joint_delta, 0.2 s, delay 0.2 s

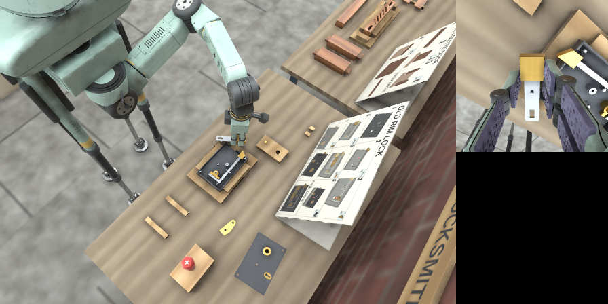R joints -89 109 77 117 67 92 -66, 592 180 70, 0 1 -100, 58 -82 -1, 26. Torso joints 596. Base. Camera 847 -228 930, -26 36 -90, 78 63 3

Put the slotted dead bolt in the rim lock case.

R537505493523485492017474 B500500500
